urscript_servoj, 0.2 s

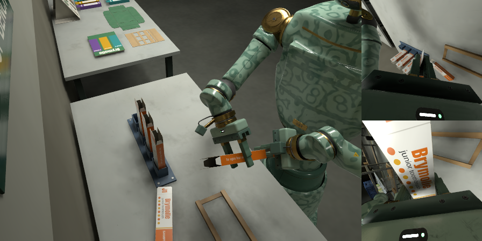R joints 53 7 -30 94 96 -110 -100, 526 25 228, 12 71 -70, 14 -71 -69, 52. L joints 67 42 -67 119 95 -65 -121, 434 21 203, 14 -71 -69, 52 64 -56, 10. Torso joints 334. Base. Camera 949 297 847, -44 -58 -68, -78 62 -2
servoj([0.9182, 0.1138, -0.5179, 1.6351, 1.6754, -1.9214, -1.7456]) # right
rq_move(133) # right
servoj([1.1655, 0.7255, -1.1743, 2.0832, 1.6649, -1.1415, -2.1085]) # left
rq_move(231) # left
set_torso([0.334])
set_base([0.000, 0.000, 0.0000])

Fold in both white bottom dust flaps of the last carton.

servoj([0.9179, 0.1137, -0.5206, 1.6359, 1.6814, -1.9240, -1.7465]) # right
rq_move(142) # right
servoj([1.1616, 0.7304, -1.1753, 2.0970, 1.6568, -1.1405, -2.1012]) # left
rq_move(230) # left
set_base([0.000, 0.000, -0.0002])
